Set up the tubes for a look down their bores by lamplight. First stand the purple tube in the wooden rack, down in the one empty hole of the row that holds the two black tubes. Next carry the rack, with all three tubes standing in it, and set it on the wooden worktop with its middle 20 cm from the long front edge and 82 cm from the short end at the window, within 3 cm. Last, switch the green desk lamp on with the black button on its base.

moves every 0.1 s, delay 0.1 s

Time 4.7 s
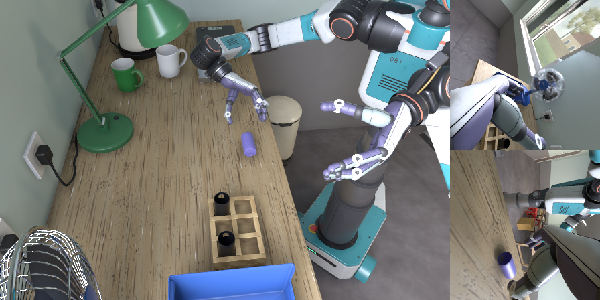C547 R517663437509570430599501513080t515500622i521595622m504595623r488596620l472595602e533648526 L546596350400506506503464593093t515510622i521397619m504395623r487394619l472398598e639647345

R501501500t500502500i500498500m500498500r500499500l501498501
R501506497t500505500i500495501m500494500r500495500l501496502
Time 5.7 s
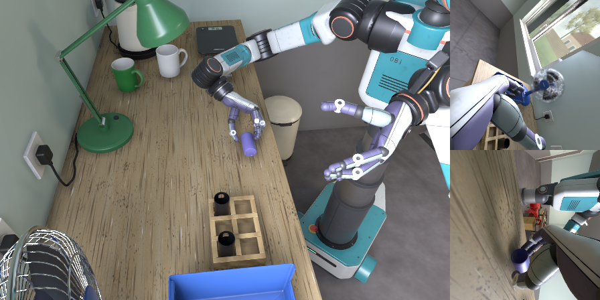C547 R518675430509570430599501514039t515517622i521572623m504571623r488571620l472573608e533652521 L546596350400506506503464593093t515510622i521397619m504395623r487394619l472399598e639647345

Rt500508500i500495500m500497500r500496500l500496500
Rt500509500m500497500
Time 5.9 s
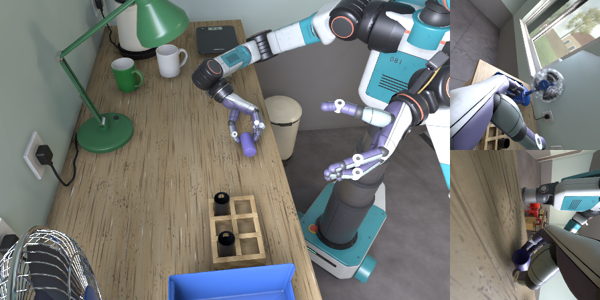C547 R518676429509570430599501514035t515520622i521570623m504570623r488569620l472573608e533652521 L546596350400506506503464593093t515510622i521397619m504395623r487394619l472398598e639647345

Rt500504498m500498499r500496500l500494500 L501499500
Rt501510497i500493499m500496499
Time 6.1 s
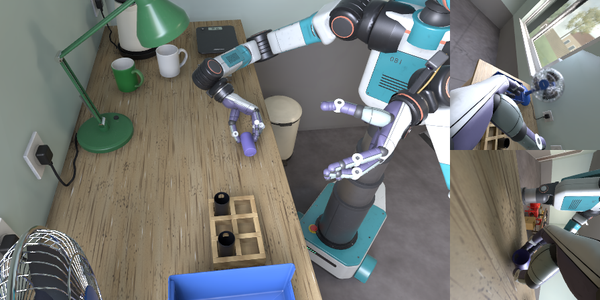C547 R518676430508570429599501513033t515521623i521570623m504570623r488568620l472570608e533652522 L546596351400506506503464593093t515510622i521397619m504395623r487394619l472399598e639647345

R500500500t502516495i499489498m500494498 L500500499
R500500500
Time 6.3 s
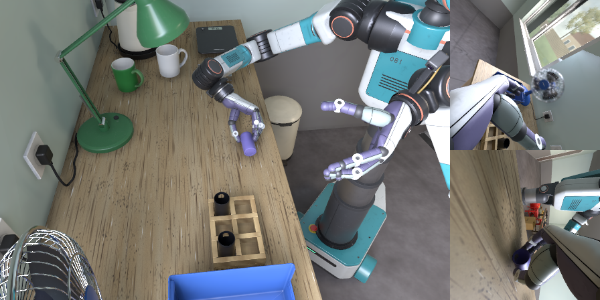C547 R518676430509570430599501513033t515522622i521569623m504569623r488565620l472566608e533652522 L546596350400506506503464593093t515510622i521397619m504395623r487394619l472399598e639647345

Rt502519495i499487497m500492498r500498500l500498500
Rr500497500l500497500
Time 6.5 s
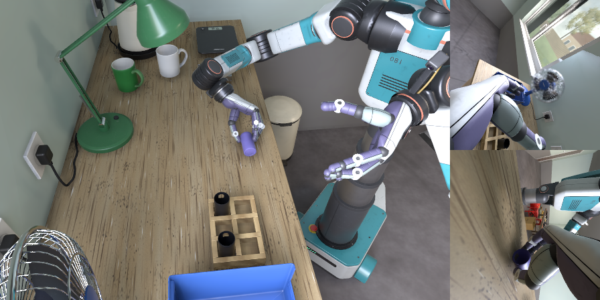C547 R518676430509570430599501514032t515522622i521569623m504569623r488565620l472566608e533652522 L546596350400506506503464593093t515510622i521397619m504395623r487394619l472399598e639647345

Rt501519495
Ri500489498
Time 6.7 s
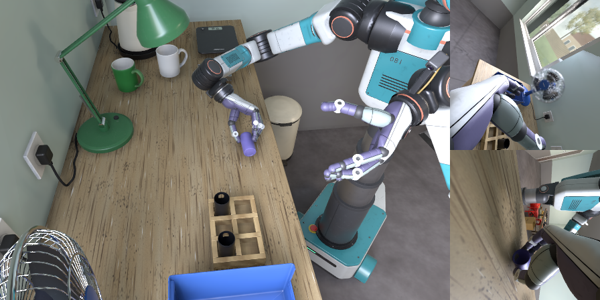C547 R518676430509570430599501514031t515522622i521568623m504568623r488563620l472564608e533652521 L546596350400506505503464593093t515510622i521397619m504395623r487394619l472398598e639647345

hold
R501499502
R502499502
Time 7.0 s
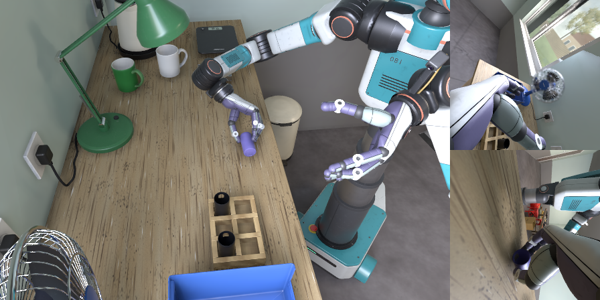C547 R518676430509570430599501514031t515522622i521568623m504568623r488562620l472563608e533652521 L546596350400506505503464593093t515510622i521397619m504395623r487394619l472398598e639647345

hold
hold
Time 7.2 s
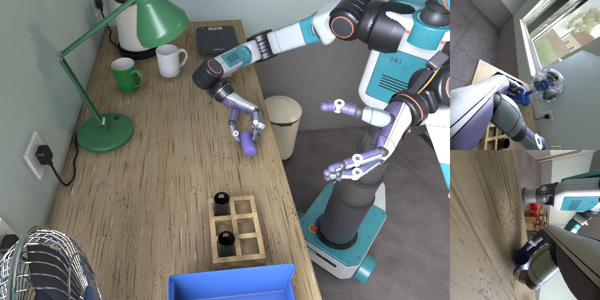C547 R518676430509570430599501514031t515522622i521568623m504568623r488562620l472563608e534652522 L546596350400506506503464593093t515510622i521397619m504395623r487394619l472399598e639647345

hold
R500493501
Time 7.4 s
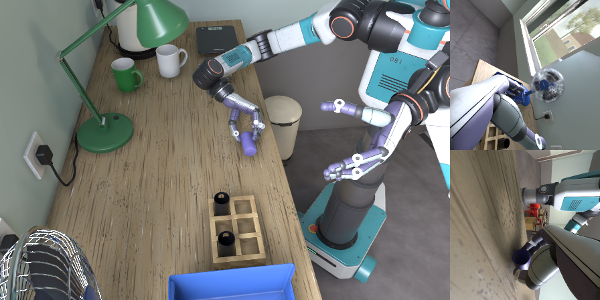C547 R518676430509570430599501514031t515522622i521568623m504568623r488562620l472563608e534652522 L546596350400506506503464593093t515510622i521397619m504395623r487394619l472398598e639647345

R500485499
R498476492501501499500e487488496
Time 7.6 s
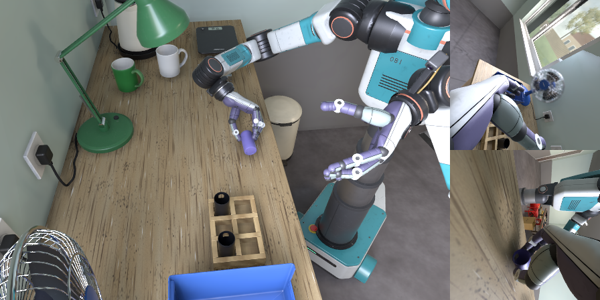C547 R518674430509570430599501513031t515522622i521568623m504568623r488562620l472563608e533652522 L546596350400506506503464593093t515510622i521397619m504395623r487394619l472398598e639647345

R494470482502503498500
R488472467503507496500
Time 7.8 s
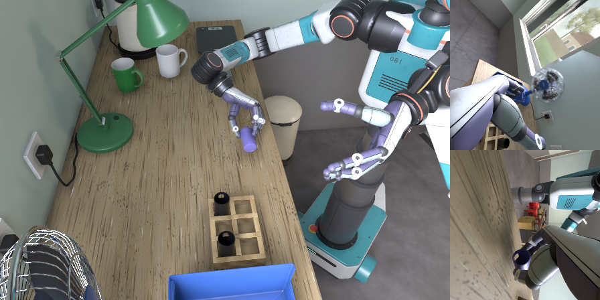C547 R518668428508571430599500512031t515522622i521568623m504568623r488562620l472563608e531650521 L546596350400506506503464593093t515510622i521397619m504395623r487394619l472399598e639647345

R483477453504510494500
R480480446505512492500
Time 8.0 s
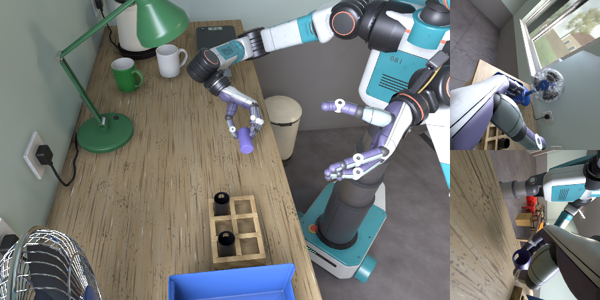C547 R515662419507573432600496506031t515522622i521568623m504568623r488562620l472563608e525647516 L547596351400506505503464593093t515510622i521397619m504395623r487394619l472398598e639647346

R479482445506515490500 L499500499
R481482445506518487500
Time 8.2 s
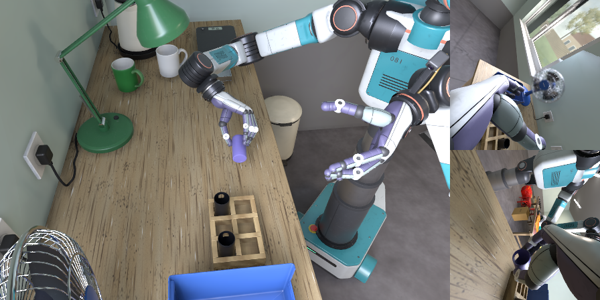C547 R511658407506576435599490497031t515522622i521568623m504568623r488562620l472563608e519646506 L546596350400506505503464593093t515510622i521397619m504395623r487394619l472399598e639647346

R483482446506520485500 L501499501
R485485449505522483500
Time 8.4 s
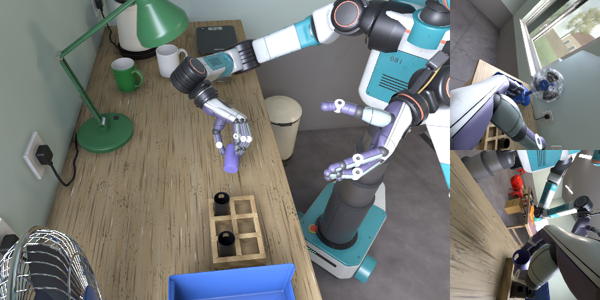C547 R507655395505579438596480482031t515522622i521568623m504568623r488562620l472563608e515647494 L546596350400506506503464593093t515510622i521397619m504395623r487394619l472399598e639647345

R486487455505523483500
R489489461505522482500 L501499500
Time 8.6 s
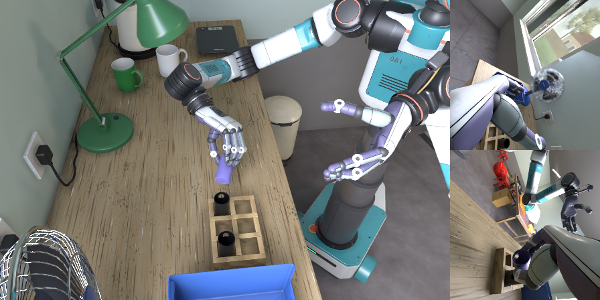C547 R503651382505582442586467461031t515522622i521568623m504568623r488562620l472563608e514647481 L546596350400506506503464593093t515510622i521397619m504395623r487394619l472399598e639647345

R492490466505522482500
R493492470504523482500
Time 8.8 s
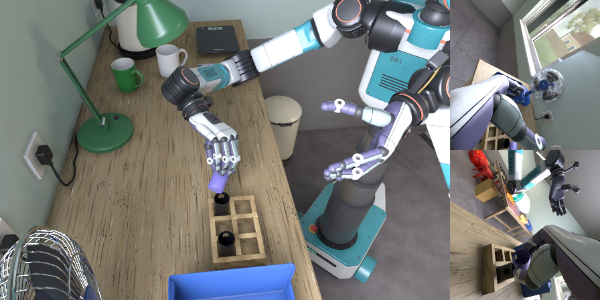C547 R501649377507583444577460450031t515522622i521568623m504568623r488562620l472563608e513647479 L546596350400506506503464593093t515510622i521397619m504395623r487394619l472399598e639647345

R494493474504523482500
R495495478504522482500
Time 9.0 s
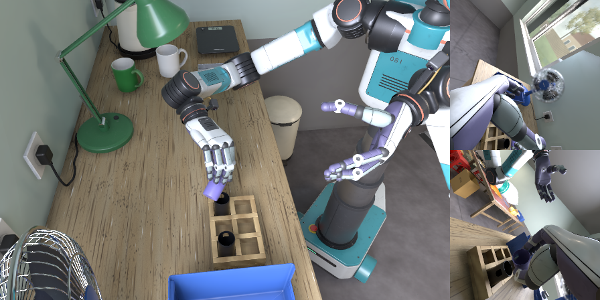C547 R500647369510584447557452434031t515522622i521568623m504568623r488562620l472563608e514648474 L546596350400506506503464593093t515510622i521397619m504395623r487394619l472398598e639647345

R497495480504522481500
R498496482504522481500
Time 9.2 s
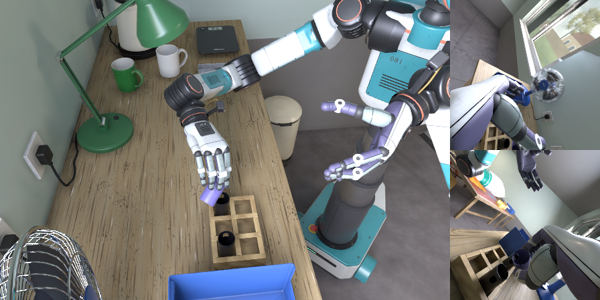C547 R499646366512585448543448426031t515522622i521568623m504568623r488562620l472563608e514648474 L546596350400506506503464593093t515510622i521397619m504395623r487394619l472399598e639647345

R498497485504522481500
R498497487504522481500
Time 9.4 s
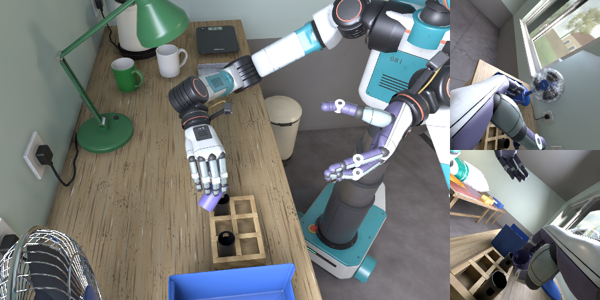C547 R499646362516584449523446419031t515522622i521568623m504568623r488562620l472563608e514649473 L546596350400506506503464593093t515510622i521397619m504395623r487394619l472399598e639647345

R499498488504522481500
R500498490504521481500
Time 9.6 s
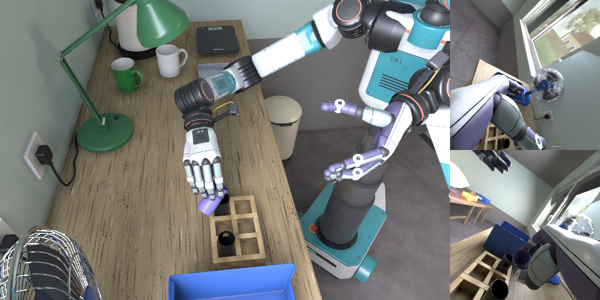C547 R498645359519584449501448415031t515522622i521568623m504568623r488562620l472563608e514649473 L546596350400506506503464593093t515510622i521397619m504395623r487394619l472399598e639647345

R501498492503521481500
R502499494503521480500
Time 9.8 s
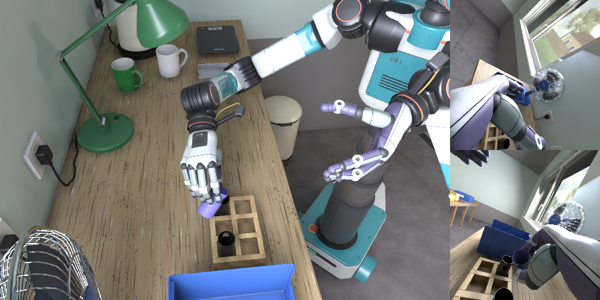C547 R498645357523582448480452415031t515522622i521568623m504568623r488562620l472563608e515650473 L546596350400506506503464593093t515510622i521397619m504395623r487394619l472398598e639647345

R502500494504521480500
R502500494505520480500 L500500499e501498497
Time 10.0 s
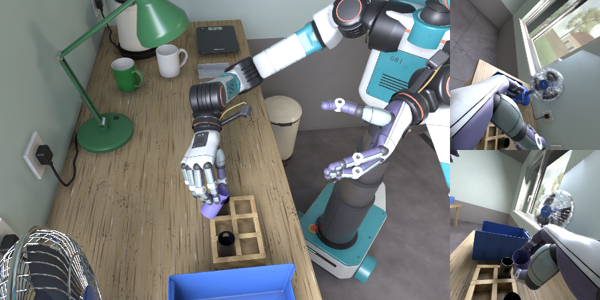C547 R499645356527580447460459418031t515522622i521568623m504568623r488562620l472563608e516651473 L546596351400506506503464593093t515510622i521397619m504395623r487394619l472399598e639647346

R503500494505520480500 Le502498497
R503500496504520479500
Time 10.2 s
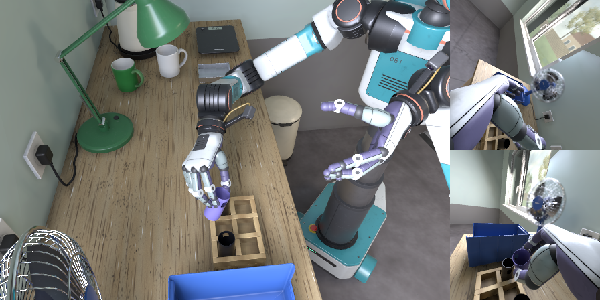C547 R499645354531578446443470424031t515522622i521568623m504568623r488562620l472563608e516652471 L546596350400506506503464593093t515510622i521397619m504395623r487394619l472398598e639647345

R503500498504520480500
R503501499504518482500
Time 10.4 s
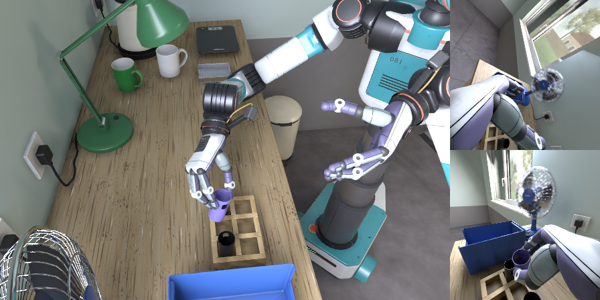C547 R500645353534575443428482433031t515522622i521568623m504568623r488562620l472563608e518653468 L546596350400506506503464593093t515510622i521397619m504395623r487394619l472398598e639646345

R502500499503515485500 L500500500
R502500500503510489500
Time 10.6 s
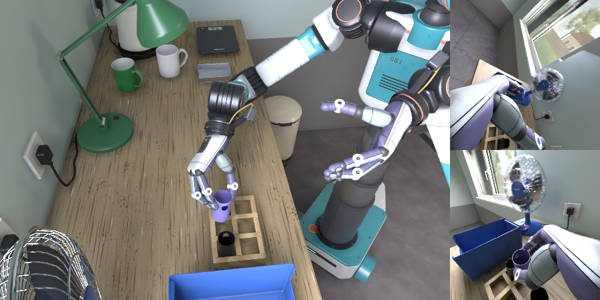C547 R501645353536572441418494443031t515522622i521568623m504568623r488562620l472563608e519655466 L546596350400506506503464593093t515510622i521397619m504395623r487394619l472399598e639646345

R501500501502506494500
R501500500501503497500
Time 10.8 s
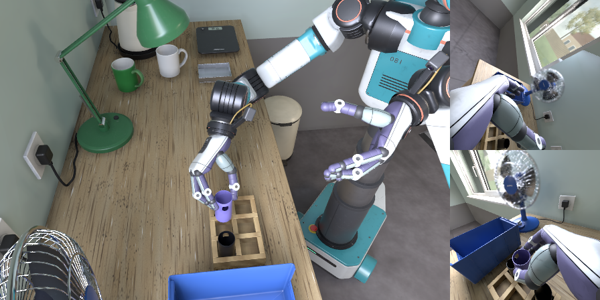C547 R501645353537571440414502449031t515522622i521568623m504568623r488562620l472563608e520655463 L546596350400506506503464593093t515510622i521397619m504395623r487394619l472398598e639646345

hold
hold
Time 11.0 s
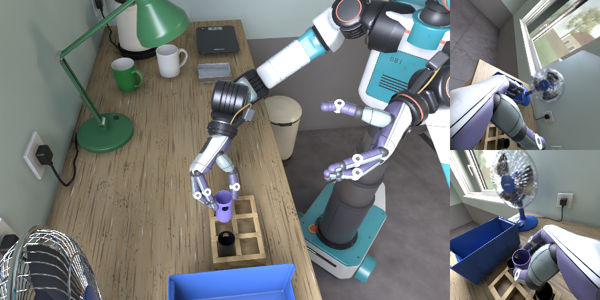C547 R501645353537570440414503450031t515522622i521568623m504568623r488562620l472563608e520655463 L546596350400506506503464593093t515510622i521397619m504395623r487394619l472399598e639646345

hold
R501503500502500502500
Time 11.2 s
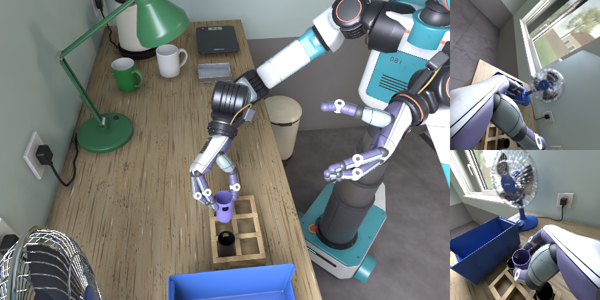C547 R501645353537570440414503450031t515522622i521568623m504568623r488562620l472563608e520655463 L546596350400506506503464593093t515510622i521397619m504395623r487394619l472399598e639646345

R503506498504500505500
R504510497506500507500
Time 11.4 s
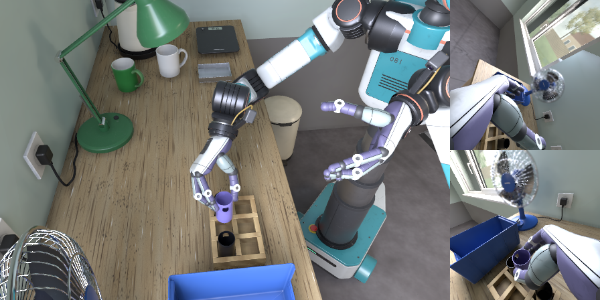C547 R502647352535573442413501450031t515522622i521568623m504568623r488562620l472563608e520655462 L546596350400506506503464593093t515510622i521397619m504395623r487394619l472398598e639646345

R505512496507500508500
R505514496508500508500
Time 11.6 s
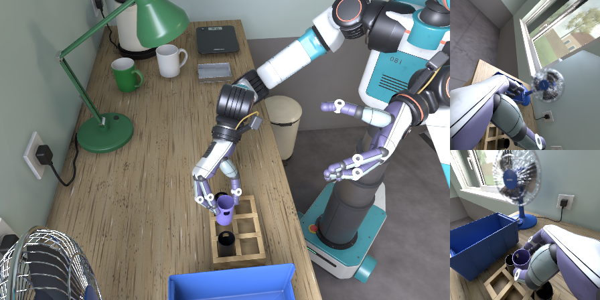C547 R502650352530578446413499450031t515522622i521568623m504568623r488562620l472563608e520655461 L546596350400506506503464593093t515510622i521397619m504395623r487394619l472399598e639646345

R505514497507500508500
R504513498506500507500
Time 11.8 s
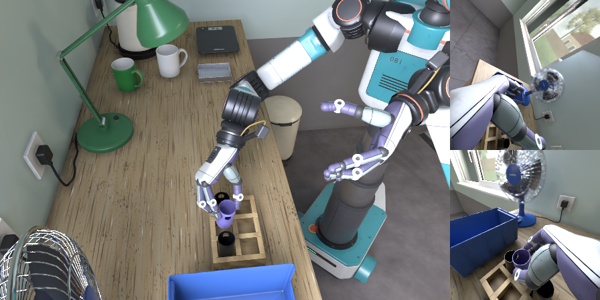C547 R503652351527582449414497450031t515522622i521568623m504568623r488562620l472563608e520655461 L546596350400506506503464593093t515510622i521397619m504395623r487394619l472398598e639646345

R503511498504500505500
R502506499
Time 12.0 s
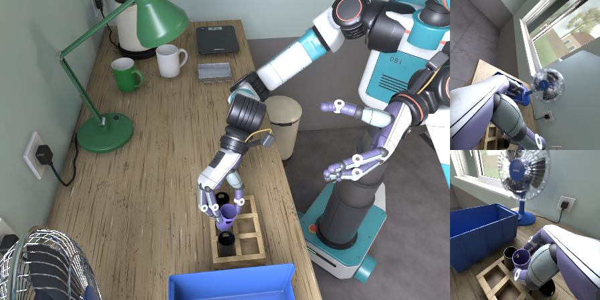C547 R504655351522585453414495450031t515522622i521568623m504568623r488562620l472563608e520655460 L546596350400506506503464593093t515510622i521397619m504395623r487394619l472399598e639646345

hold
R500499500500500500500
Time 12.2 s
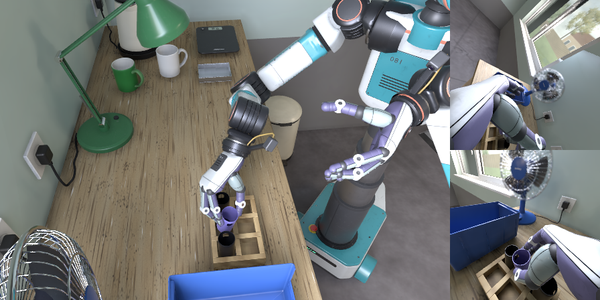C547 R504656351521586453414494449031t515522622i521568623m504568623r488562620l472563608e521655459 L547596350400506505503464593093t515510622i521397619m504395623r487394619l472398598e640646345

R499499500 L499500500
R500500501
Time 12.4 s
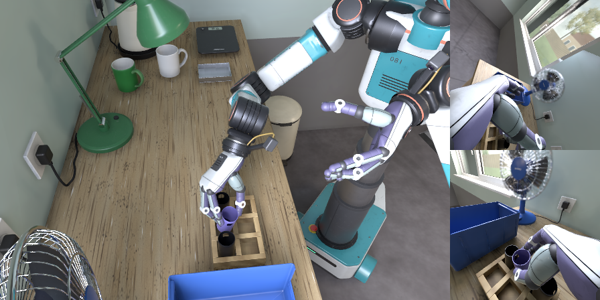C547 R504657350521586453414494449031t515522622i521568623m504568623r488562620l472563608e521655459 L546596350400506506503464593093t515510622i521397619m504395623r487394619l472399598e640646345

R499501501
R499503500
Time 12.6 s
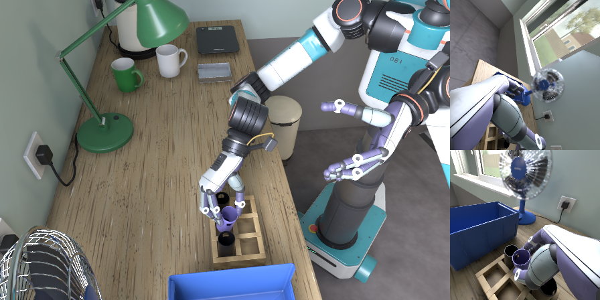C547 R504657351521586453414494450031t515522622i521568623m504568623r488562620l472563608e520655459 L546596350400506506503464593093t515510622i521397619m504395623r487394619l472399598e639646345

R500504500
R502503499
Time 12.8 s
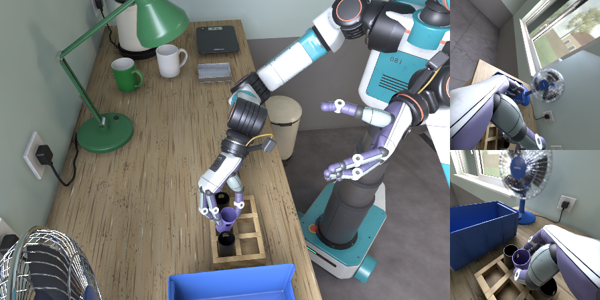C547 R503658351521586453414494450031t515522622i521568623m504568623r488562620l472563608e521656460 L546596350400506506503464593093t515510622i521397619m504395623r487394619l472399598e639647345

R502501499
R502501499
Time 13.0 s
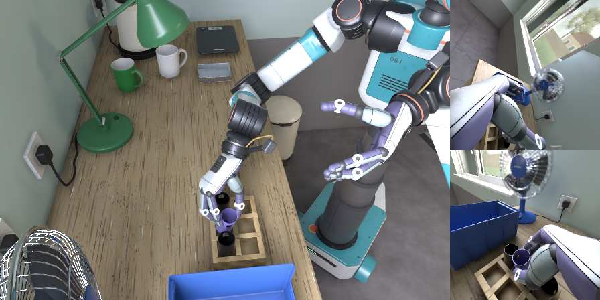C547 R504658350522586453414494449031t515522622i521568623m504568623r488562620l472563608e521656460 L546596350400506506503464593093t515510622i521397619m504395623r487394619l472399598e639647345

R501502500499500499500
R499502501497500497500
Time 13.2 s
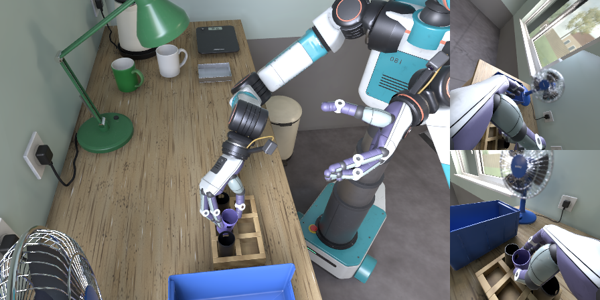C547 R504658350522586453414494449031t515522622i521568623m504568623r488562620l472563608e521656459 L546596350400506506503464593093t515510622i521397619m504395623r487394619l472398598e639647345

R498504502496500495500
R497505503496500494500
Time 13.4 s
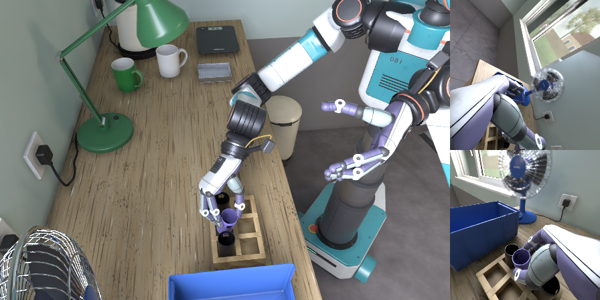C547 R504658350524584451414495450031t515522622i521568623m504568623r488562620l472563608e521657460 L547596350400506506503464593093t515510622i521397619m504395623r487394619l472398598e639647345

R496507504496500494500
R496508503495500494500
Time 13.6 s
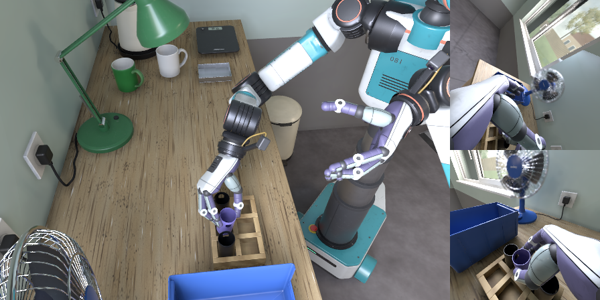C547 R503659351527581448414497450031t515522622i521567623m504568623r488562620l472563608e522658462 L547596350400506506503464593093t515510622i521397619m504395623r487394619l472398598e639647345

R501499499501500501500
hold
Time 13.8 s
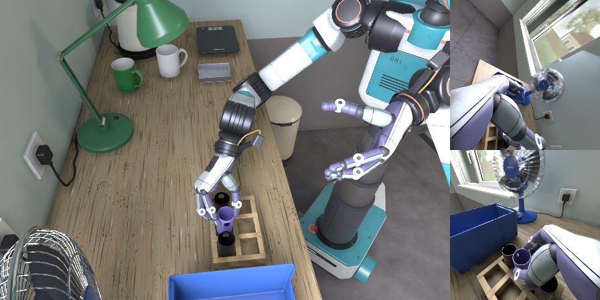C547 R503659351529580447414498450030t515522622i521567623m504568623r488562620l472563608e522658463 L546596350400506506503464593093t515510622i521397619m504395623r487394619l472399598e640647345

Rt500519495m501492497
hold
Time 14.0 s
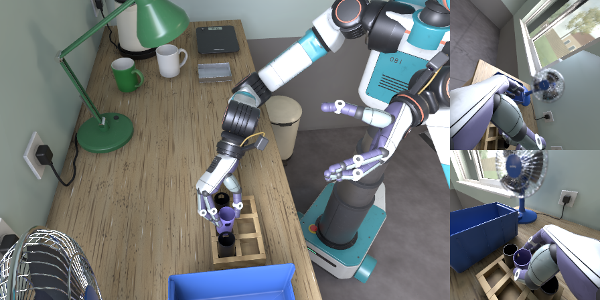C547 R503659351528581448414497450030t515522622i521567623m503568623r488562620l472563608e522658462 L546596350400506506503464593093t515510622i521397619m504395623r487394619l472398598e639647345

hold
hold
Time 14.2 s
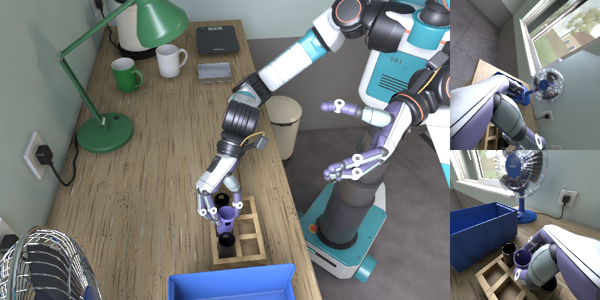C547 R503659351528581448413497450030t515522622i521566623m504568623r488562620l472563608e522658463 L546596351400506506503464593093t515510622i521397619m504395623r487394619l472399598e639647345

R500497499 L500500499
R500495499
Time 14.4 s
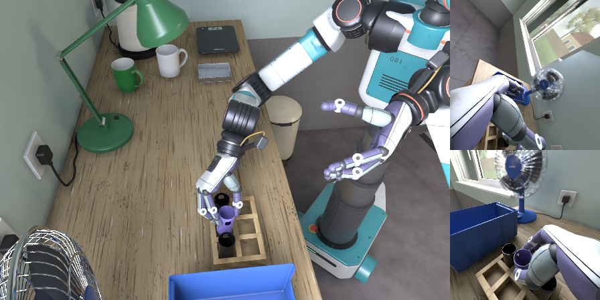C547 R503659351528581448413497450030t514522622i521566623m504568623r488562620l472563608e522658463 L546596350400506506503464593093t515510622i521397619m504395623r487394619l472398598e639647345

R500493500 L501499500
R501494500
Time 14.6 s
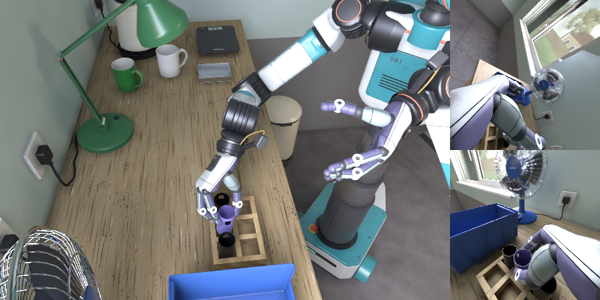C547 R503658351528581448414497450030t514522622i521566623m504568623r488562620l472563608e522657462 L546596350400506506503464593093t515510622i521397619m504395623r487394619l472399598e639647345

hold
L500500501
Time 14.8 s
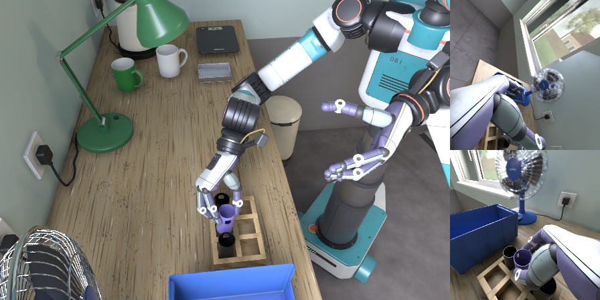C547 R503656351528581448414497450030t514522622i521566623m504568623r488562620l472563608e521657462 L547596350400506506503464593093t515510622i521397619m504395623r487394619l472399598e639646345

R500499502t502519495
hold
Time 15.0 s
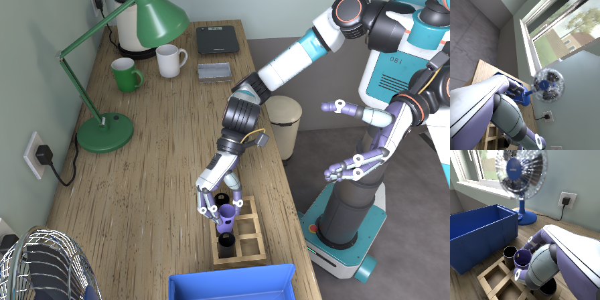C547 R503656351528581448414497450030t514522622i521566623m504568623r488562620l472563608e521657461 L546596350400506506503464593093t515510622i521397619m504395623r487394619l472399598e639647345

R500500500501500500500
R502501498505500503500
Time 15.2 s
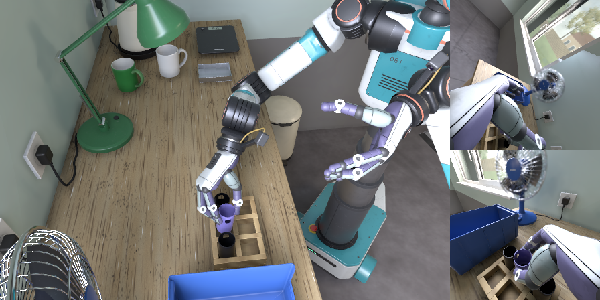C547 R503656351528581448414497450030t515522622i521566623m504568623r488562620l472563608e521657462 L546596350400506506503464593093t515510622i521397619m504395623r487394619l472398598e639647345

R504502496510500506500
R504501494513501508500
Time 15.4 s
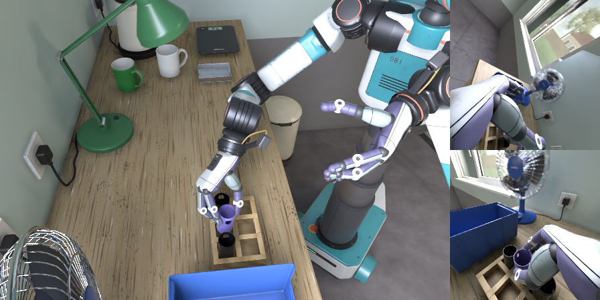C547 R503657351525584452414497450030t515522622i521566623m504568623r488562620l472563608e521656460 L546596350400506506503464593093t515510622i521397619m504395623r487394619l472399598e639647345

R503501496510501506500
R502502498505500503500
